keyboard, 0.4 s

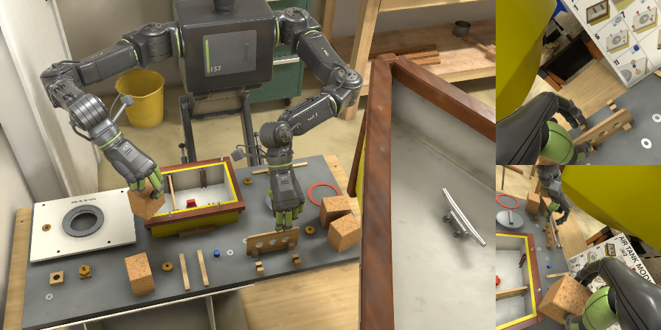R -237 845 782, 0 100 0, 88 0 -48, 48, tips 15 15 124, 23 78 126, 6 78 126, -10 43 56, -22 42 50. L 87 963 781, 0 100 -1, -25 1 97, 28, tips 15 -25 124, 24 -68 126, 6 -68 125, -10 -41 66, -21 -39 59. Base. Camera 1095, 1 70 71, 100 -1 0

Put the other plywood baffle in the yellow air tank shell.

R> s1 x14 L> a5 f7 s3
